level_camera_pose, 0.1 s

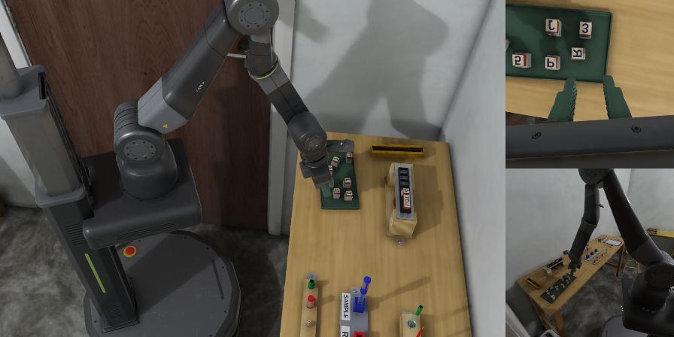R 188 1202 887, 28 96 0, 15 -4 -99, 31. Base. Camera 1274, 0 78 62, 100 1 0
R547801472528596500515496401031 B500500500

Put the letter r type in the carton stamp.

R552801474518598500511498401031
